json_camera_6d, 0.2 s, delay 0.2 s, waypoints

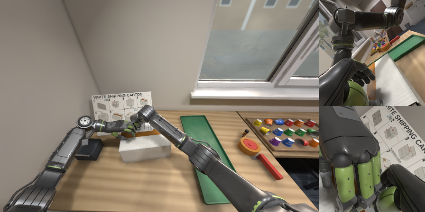R -140 139 664, -2 77 64, -64 -50 58, 0, tips 11 45 120, 23 48 125, 2 51 125, -13 51 122, -28 53 109. L -171 173 598, 50 64 58, -86 46 22, 41, tips 15 -20 124, 21 -76 125, 4 -77 125, -12 -76 121, -27 -79 109. Base. Head -5 38. Camera 665, 0 -79 -61
{"right": {"position": [-0.140, 0.139, 0.664], "rotation": [-0.769, 0.398, -0.500, -0.639, -0.500, 0.584], "gripper": 0.000, "thumb": [0.011, 0.045, 0.120], "index": [0.023, 0.048, 0.125], "middle": [0.002, 0.051, 0.125], "ring": [-0.013, 0.051, 0.122], "little": [-0.028, 0.053, 0.109]}, "left": {"position": [-0.171, 0.173, 0.598], "rotation": [0.126, 0.608, -0.784, -0.857, 0.465, 0.223], "gripper": 0.041, "thumb": [0.015, -0.020, 0.124], "index": [0.021, -0.076, 0.125], "middle": [0.004, -0.077, 0.125], "ring": [-0.012, -0.076, 0.121], "little": [-0.027, -0.079, 0.109]}, "base": [0.000, 0.000, 0.000], "head": [-0.082, 0.659]}

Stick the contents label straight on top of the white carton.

{"right": {"position": [-0.139, 0.129, 0.684], "rotation": [-0.771, 0.396, -0.499, -0.637, -0.508, 0.580], "gripper": 0.000, "thumb": [0.010, 0.044, 0.121], "index": [0.023, 0.050, 0.126], "middle": [0.002, 0.054, 0.126], "ring": [-0.013, 0.051, 0.122], "little": [-0.028, 0.052, 0.109]}, "left": {"position": [-0.173, 0.182, 0.604], "rotation": [0.125, 0.602, -0.789, -0.856, 0.467, 0.221], "gripper": 0.067, "thumb": [0.015, 0.005, 0.124], "index": [0.021, -0.076, 0.125], "middle": [0.004, -0.077, 0.125], "ring": [-0.012, -0.076, 0.121], "little": [-0.027, -0.079, 0.109]}, "base": [0.000, -0.001, 0.000], "head": [-0.098, 0.659]}
